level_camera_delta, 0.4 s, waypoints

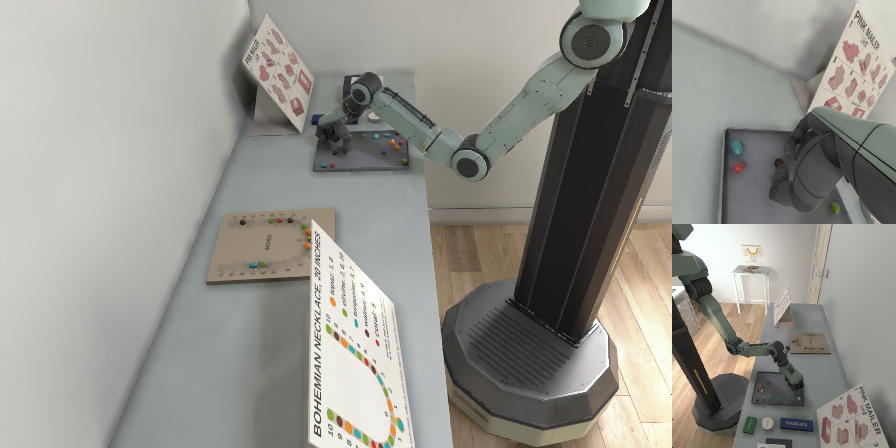R -69 839 1322, 1 100 0, -75 1 66, 12, tips 22 34 129, 23 78 131, 8 52 89, -13 49 79. Base. Camera 859, -5 65 76, 100 8 0

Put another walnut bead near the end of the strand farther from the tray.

R500513500500500500491t500505500i501492500m499500500r500500499 B500500500
